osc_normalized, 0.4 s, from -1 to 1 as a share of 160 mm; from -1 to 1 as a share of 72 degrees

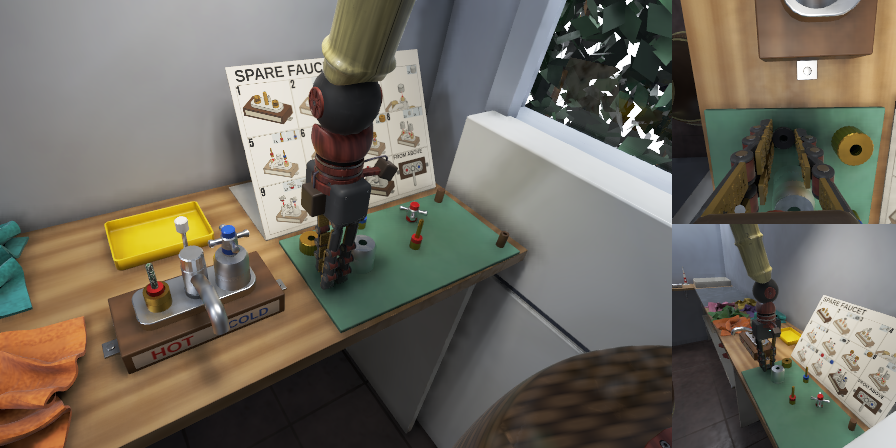R 501 143 897, 0 0 -100, 93 36 0, 25. Camera 57 256 1350, 76 -20 -62, -19 -98 9

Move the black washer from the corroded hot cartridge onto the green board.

[0.001, -0.002, -0.052, 0.000, 0.000, 0.000, 0.68]
